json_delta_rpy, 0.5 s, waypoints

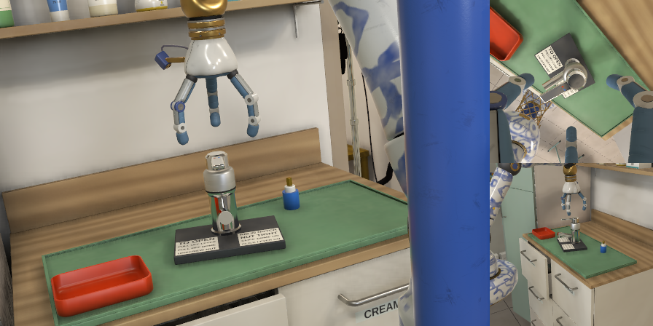R 575 7 1096, 6 0 -100, 12 -99 0, 111, tips 0 -65 147, 54 31 147, -54 31 147. Base. Camera -303 412 1278, 86 -44 -25, -48 -87 -12

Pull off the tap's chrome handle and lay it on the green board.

{"arm": {"position": {"x": 18.3, "y": -0.8, "z": -52.6}, "rotation": {"roll": -0.2, "pitch": 3.7, "yaw": 0.0}, "grip": 0.54, "thumb": {"thumb_x": 0.0, "thumb_y": 13.5, "thumb_z": 0.0}, "index": {"index_x": -17.6, "index_y": -9.8, "index_z": 0.0}, "middle": {"middle_x": 17.7, "middle_y": -9.8, "middle_z": 0.0}}, "base": {"forward": -0.1, "left": 0.2, "turn_left": 0.0}}
